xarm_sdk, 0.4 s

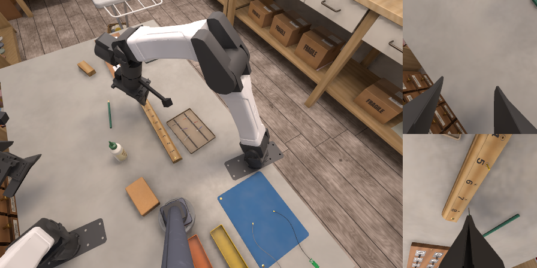R 390 -31 70, 24 22 -95, -68 74 0, 0. L 320 315 129, 54 -7 -84, -67 -64 -38, 75. Camera -100 -28 628, 45 -21 -87, -42 -91 0
right.set_servo_cartesian([390.0, -31.2, 70.2, -179.9, 18.7, -137.5])
right.set_gripper_position(2)
left.set_servo_cartesian([320.4, 314.7, 128.9, -155.8, -22.9, -56.0])
left.set_gripper_position(850)

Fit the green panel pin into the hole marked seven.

right.set_servo_cartesian([390.3, -32.3, 65.2, -179.9, 18.8, -137.4])
right.set_gripper_position(0)
